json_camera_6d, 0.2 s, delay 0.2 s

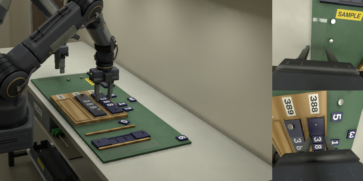R -133 25 1786, -6 93 36, 87 -13 47, 45. L -356 -102 2049, -5 93 36, 48 34 -81, 57. Base. Camera 726, 6 -93 -36
{"right": {"position": [-0.133, 0.025, 1.786], "rotation": [-0.481, -0.344, 0.806, 0.875, -0.127, 0.468], "gripper": 0.045}, "left": {"position": [-0.356, -0.102, 2.049], "rotation": [0.875, -0.132, 0.466, 0.482, 0.341, -0.807], "gripper": 0.057}, "base": [0.000, 0.000, 0.000]}

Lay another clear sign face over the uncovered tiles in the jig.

{"right": {"position": [-0.132, 0.014, 1.779], "rotation": [-0.462, -0.346, 0.817, 0.885, -0.119, 0.450], "gripper": 0.050}, "left": {"position": [-0.356, -0.102, 2.049], "rotation": [0.875, -0.132, 0.466, 0.482, 0.342, -0.807], "gripper": 0.057}, "base": [0.000, 0.000, 0.000]}
